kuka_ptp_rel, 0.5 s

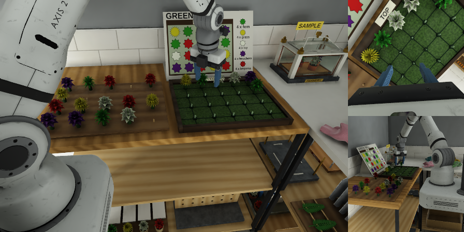R joints 46 36 97 1 36 -3, 481 -427 120, 13 -12 -98, -68 -73 0, 68. Torso joints 512. Base. Camera -199 -246 499, 78 -7 -62, -8 -100 2

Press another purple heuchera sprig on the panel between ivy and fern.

PTP_REL {A1 -7.56, A2 -9.35, A3 16.91, A4 -1.64, A5 -4.81, A6 8.92}
